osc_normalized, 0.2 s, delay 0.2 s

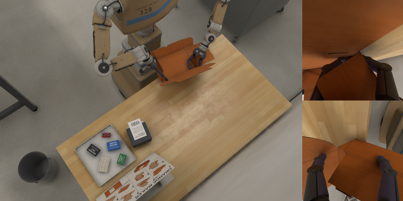R 337 -128 94, 39 34 -85, -92 12 -37, 126, tips 0 -74 146, 0 72 147. L 409 84 10, 23 -75 -62, 97 19 14, 7, tips 0 20 143, 0 -4 138. Base. Camera 877 -662 1613, -26 23 -94, 61 79 3

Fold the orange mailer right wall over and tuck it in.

[0.006, -0.002, 0.003, -0.007, -0.005, 0.011, -1.00, 0.000, 0.000, 0.000, 0.000, 0.006, -0.006, 0.006, 0.002, 0.007, 0.000, 0.000, 0.000, 0.61, 0.000, 0.011, 0.005, 0.000, -0.009, 0.002, 0.000, 0.000, 0.000]
